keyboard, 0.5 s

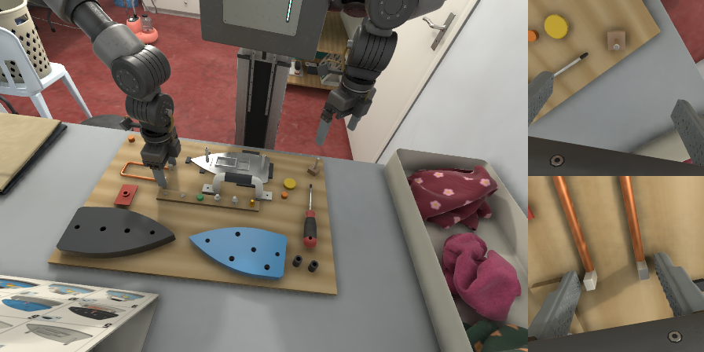R -204 555 473, 0 100 0, 11 0 99, 69. L 231 403 515, 0 100 0, 81 0 59, 110. Camera 1367, 8 75 65, 99 -11 0

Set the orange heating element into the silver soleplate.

R> x21
